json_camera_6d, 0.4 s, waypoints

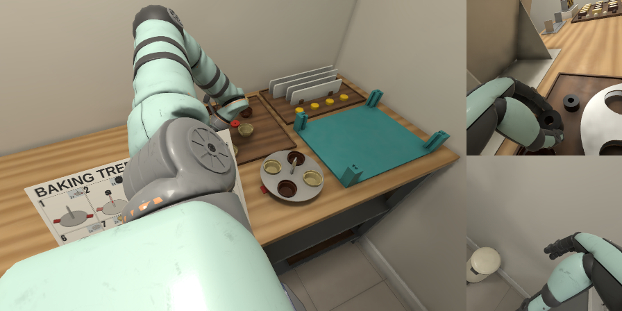R 580 460 -118, 3 65 76, 92 -31 23, 81, tips 13 -10 103, 18 89 104, 3 90 105. L -120 -20 731, -42 44 79, 38 -71 60, 26, tips 13 -18 104, 18 -56 105, 4 -57 105. Base. Head 67 48. Camera 611, -2 -66 -75
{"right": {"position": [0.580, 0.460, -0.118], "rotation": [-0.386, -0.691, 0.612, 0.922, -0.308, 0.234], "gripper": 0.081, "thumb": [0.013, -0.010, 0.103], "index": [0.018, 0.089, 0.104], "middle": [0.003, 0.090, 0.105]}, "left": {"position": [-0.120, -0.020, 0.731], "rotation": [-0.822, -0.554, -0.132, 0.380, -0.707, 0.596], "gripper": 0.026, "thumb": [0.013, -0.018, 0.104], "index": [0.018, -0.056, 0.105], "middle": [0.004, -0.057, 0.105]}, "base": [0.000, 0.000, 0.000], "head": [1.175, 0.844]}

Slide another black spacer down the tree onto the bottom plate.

{"right": {"position": [0.581, 0.460, -0.118], "rotation": [-0.386, -0.691, 0.611, 0.922, -0.308, 0.234], "gripper": 0.081, "thumb": [0.013, -0.010, 0.103], "index": [0.018, 0.089, 0.104], "middle": [0.003, 0.090, 0.105]}, "left": {"position": [-0.038, -0.066, 0.699], "rotation": [-0.715, -0.699, -0.014, 0.595, -0.619, 0.512], "gripper": 0.011, "thumb": [0.014, -0.025, 0.103], "index": [0.018, -0.054, 0.105], "middle": [0.004, -0.055, 0.105]}, "base": [0.000, 0.000, 0.000], "head": [1.174, 0.844]}
